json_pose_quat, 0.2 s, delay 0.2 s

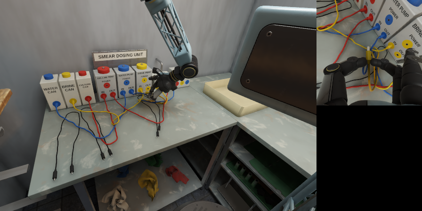R 680 -94 909, 65 26 -72, 59 -77 25, 7, tips 0 -18 158, 30 107 171, 0 13 160, -30 95 176. Camera 119 391 1332, 59 -58 -56, -67 -74 7
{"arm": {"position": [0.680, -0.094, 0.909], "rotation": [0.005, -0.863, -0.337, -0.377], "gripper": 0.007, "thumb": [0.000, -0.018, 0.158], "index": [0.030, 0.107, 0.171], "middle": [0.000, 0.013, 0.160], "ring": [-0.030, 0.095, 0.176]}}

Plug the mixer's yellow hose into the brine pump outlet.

{"arm": {"position": [0.714, -0.141, 0.897], "rotation": [-0.070, -0.923, -0.132, -0.355], "gripper": 0.000, "thumb": [0.000, -0.002, 0.149], "index": [0.030, 0.108, 0.171], "middle": [0.000, -0.011, 0.144]}}
